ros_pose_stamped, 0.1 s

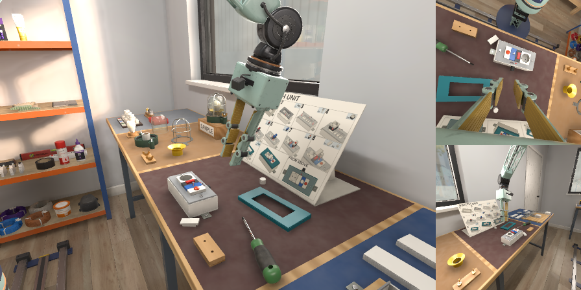R 762 -149 133, -22 25 -94, -7 96 27, 34. Base. Camera 412 -710 390, 45 83 -33, 87 -48 -3
pose: {position: {x: 0.7621, y: -0.1492, z: 0.1334}, orientation: {x: 0.051, y: -0.984, z: -0.133, w: 0.103}}
gripper: {position: 0.0336}
base: {forward: 0.0000, left: 0.0000, turn_left: 0.000}

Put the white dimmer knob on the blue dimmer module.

pose: {position: {x: 0.7839, y: -0.1443, z: 0.1297}, orientation: {x: 0.194, y: -0.976, z: -0.064, w: 0.077}}
base: {forward: 0.0001, left: 0.0001, turn_left: 0.000}
